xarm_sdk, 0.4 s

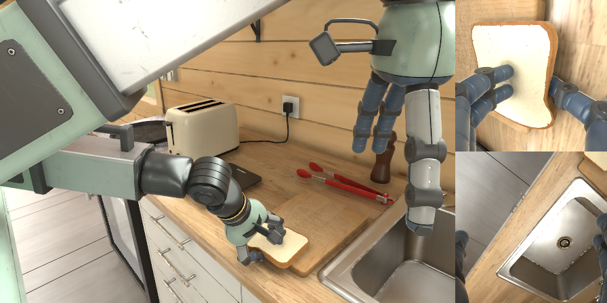R 479 -459 313, 0 0 -100, 77 64 0, 126, tips 0 -75 146, 12 74 147, -12 74 147. L 543 -234 28, 52 0 -85, -85 0 -52, 31, tips 0 23 146, 12 -26 147, -12 -26 147. Camera 200 -555 451, 57 72 -40, 77 -64 -6
right.set_servo_cartesian([478.9, -459.0, 313.4, 179.9, -0.2, 129.6])
right.set_gripper_position(850)
right.move_thumb(0.0, -74.9, 145.6)
right.move_index(11.5, 73.6, 146.7)
right.move_middle(-11.5, 73.6, 146.7)
left.set_servo_cartesian([542.8, -234.3, 28.3, -148.5, -0.1, -89.9])
left.set_gripper_position(212)
left.move_thumb(0.0, 22.7, 145.7)
left.move_index(11.5, -25.5, 146.9)
left.move_middle(-11.5, -26.2, 147.0)

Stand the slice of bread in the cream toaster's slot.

right.set_servo_cartesian([479.1, -459.1, 313.3, 179.9, -0.2, 129.6])
left.set_servo_cartesian([547.8, -234.1, 29.3, -143.6, 0.2, -89.9])
left.set_gripper_position(128)
left.move_thumb(0.0, 18.2, 145.6)
left.move_index(11.5, -18.1, 146.5)
left.move_middle(-11.5, -18.7, 146.6)
